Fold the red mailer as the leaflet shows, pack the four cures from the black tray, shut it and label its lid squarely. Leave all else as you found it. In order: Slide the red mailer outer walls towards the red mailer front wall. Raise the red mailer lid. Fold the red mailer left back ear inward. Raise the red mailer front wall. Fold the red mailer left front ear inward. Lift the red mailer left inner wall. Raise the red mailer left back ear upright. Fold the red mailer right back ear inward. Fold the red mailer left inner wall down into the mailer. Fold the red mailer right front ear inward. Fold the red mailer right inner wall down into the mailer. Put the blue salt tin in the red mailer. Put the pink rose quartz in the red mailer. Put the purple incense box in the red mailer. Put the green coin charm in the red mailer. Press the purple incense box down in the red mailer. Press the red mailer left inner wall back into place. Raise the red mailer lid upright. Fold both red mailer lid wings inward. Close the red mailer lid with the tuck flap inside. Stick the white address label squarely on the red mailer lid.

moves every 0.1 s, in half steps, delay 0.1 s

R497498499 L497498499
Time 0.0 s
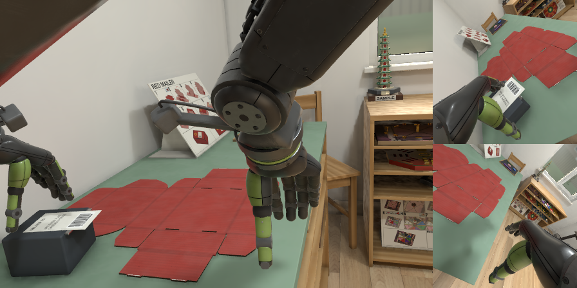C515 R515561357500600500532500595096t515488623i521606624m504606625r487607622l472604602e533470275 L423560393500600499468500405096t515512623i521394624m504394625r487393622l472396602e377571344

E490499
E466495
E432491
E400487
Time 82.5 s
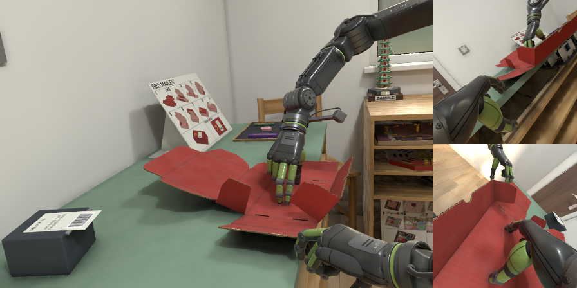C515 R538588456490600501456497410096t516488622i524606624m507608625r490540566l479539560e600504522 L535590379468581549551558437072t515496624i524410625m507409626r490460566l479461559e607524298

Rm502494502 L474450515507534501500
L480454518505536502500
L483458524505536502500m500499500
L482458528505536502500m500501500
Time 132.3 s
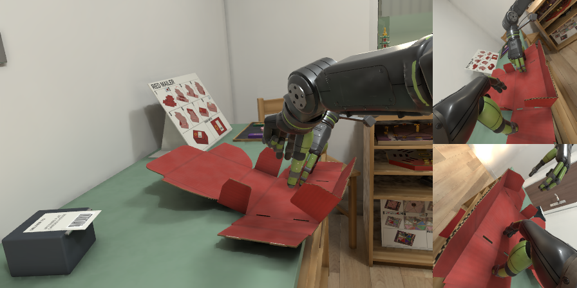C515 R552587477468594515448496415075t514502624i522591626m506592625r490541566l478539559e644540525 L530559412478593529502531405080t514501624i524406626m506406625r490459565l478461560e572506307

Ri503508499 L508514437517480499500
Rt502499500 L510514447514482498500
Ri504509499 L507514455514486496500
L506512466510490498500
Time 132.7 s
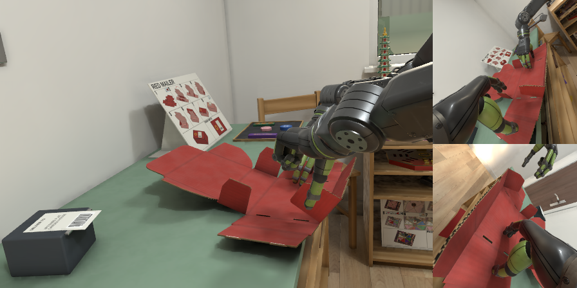C515 R552587477468594516448497415075t515502624i523591625m506592625r490541566l478539559e644540525 L532561398475589538516543411080t515501624i524406626m506406625r490460566l478461560e583501298

Rt502499500 L505510473508490498500
Ri504509499 L506508475508490498500
L506510475508492498500
Ri503510499 L506510475508492498500
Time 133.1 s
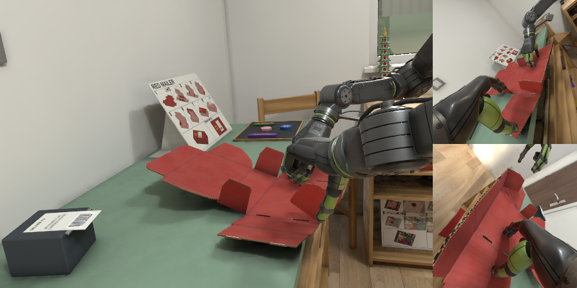C515 R552587477468594516448496415075t515502624i524591625m506592625r490541566l478539559e644540525 L534563392473587542523548415080t515501624i524406626m506406625r490460566l478461560e590503295

L505512473508490498500
Rt502498500 L507516468510488498500e552522489
L509522463513486498500e562530490
Ri504510499 L509526458513486498500
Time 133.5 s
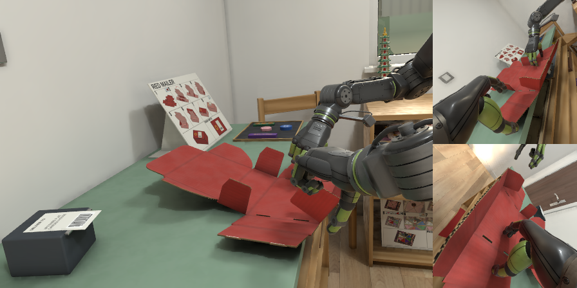C515 R552587477468594516448496415075t515502624i524591626m506592625r490541566l478539559e644540525 L536566385470584546530554421080t515501624i524406626m506406625r490460566l478461560e601508292

L510536460514482498500
L512562465521478497500
Ri503511498 L514588473522476496500
Rt501497499 L511602490518478496500
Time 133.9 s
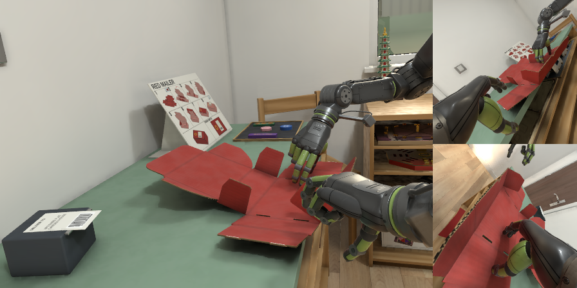C515 R552587477468594515448496415075t515502624i524591626m506592625r490541566l478539559e644540525 L539576376464578552541563434080t515501624i524406626m506406625r490460566l478461560e619524297

L504588503512486497500
L501550506506494499500
hold
Ri504509499
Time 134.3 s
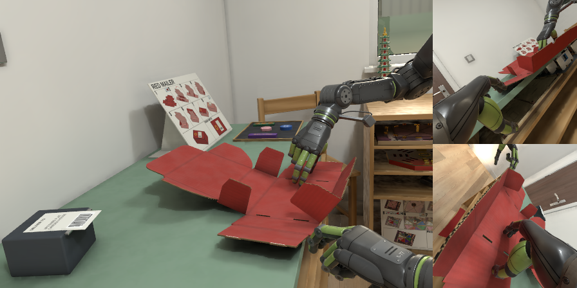C515 R552587477469594516448497415077t515501624i524593625m506592625r490541566l478539559e643540525 L540591376460573555547568444080t515501624i524406626m506406625r490460566l478461560e625535304

Rt501497501
L496500502
hold
Ri504505499 L495502503
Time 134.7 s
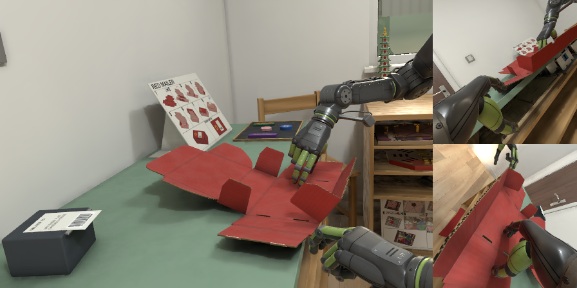C515 R552587477469594516447497415079t515501625i524596625m506592625r490541566l478539559e643540524 L540591376461574555547567443080t515501624i524406626m506406625r490460566l478461560e624534304

Rt501499500i502503500 L494502501
Rt500505501i500497501m500497500l500500499
Rt500510501i500493501m500495500r500500497l501500497 L496500502
Rt501513501i500492501m500494500
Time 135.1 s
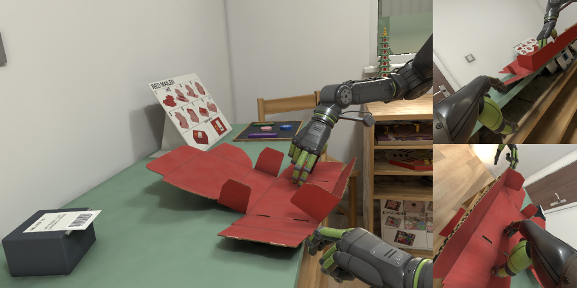C515 R552587477469594516447497415078t514501625i523596625m506591625r490541565l478539559e643540524 L540591375461574555547567443080t515501624i524406626m506406625r490460566l478461560e624534304

Rt502514500r500500497l501501497
Rt502512500r500500497l501500498 L486508504t500487500i500510499m500512500
Rt503507500m500501500l500500498 L469520508
Rt503503500i501493501m500503500r500500497l500500498 L459520513t500487500i500510500m500512500
